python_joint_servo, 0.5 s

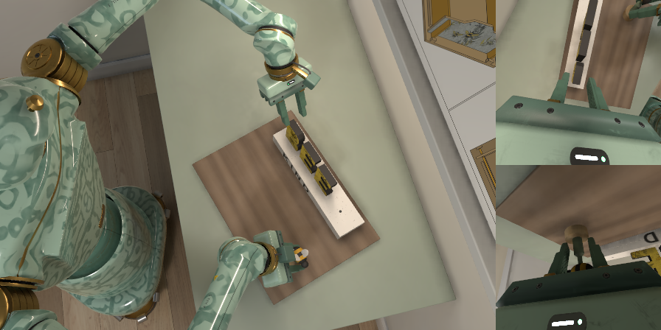R joints 113 28 -113 100 -141 63 -124, 645 -83 42, 58 16 -80, -27 96 -1, 36. L joints 120 50 -98 91 -96 79 141, 623 220 162, 25 -38 -89, -83 -56 1, 34. Torso joints 185. Base. Camera 568 -231 1090, -4 33 -94, 100 6 -2
right.servo_j([1.975, 0.480, -1.964, 1.742, -2.468, 1.093, -2.161])
right.gripper.move(0.036)
left.servo_j([2.098, 0.880, -1.716, 1.596, -1.667, 1.377, 2.457])
left.gripper.move(0.034)
torso.move(0.185)
base.move(0.000, 0.000, 0.000)

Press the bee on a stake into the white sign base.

right.servo_j([1.977, 0.479, -1.963, 1.742, -2.464, 1.094, -2.163])
right.gripper.move(0.009)
left.servo_j([2.104, 0.877, -1.714, 1.593, -1.665, 1.385, 2.455])
